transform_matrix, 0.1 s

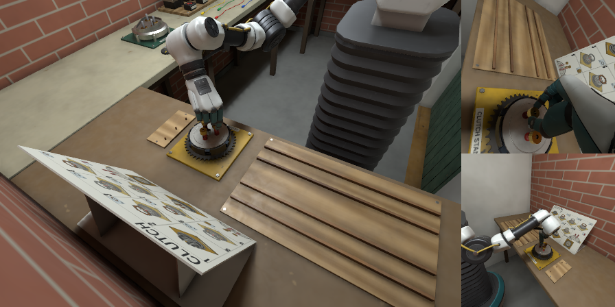R 519 -347 93, 0 0 -100, 53 85 0, 7, tips 15 31 124, 16 61 125, 7 45 63, -10 43 56, -22 42 51. Base. Camera 917 -17 558, -53 -38 -76, -52 85 -6
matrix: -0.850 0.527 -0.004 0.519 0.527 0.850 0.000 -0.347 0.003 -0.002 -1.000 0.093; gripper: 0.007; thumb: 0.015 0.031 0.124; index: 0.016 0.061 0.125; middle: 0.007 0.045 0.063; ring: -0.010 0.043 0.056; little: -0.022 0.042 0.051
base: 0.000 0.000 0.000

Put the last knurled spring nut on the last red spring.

matrix: -0.503 0.864 -0.004 0.518 0.864 0.503 0.003 -0.347 0.005 -0.002 -1.000 0.092; gripper: 0.000; thumb: 0.016 0.041 0.121; index: 0.016 0.053 0.122; ring: -0.011 0.043 0.055; little: -0.021 0.041 0.051
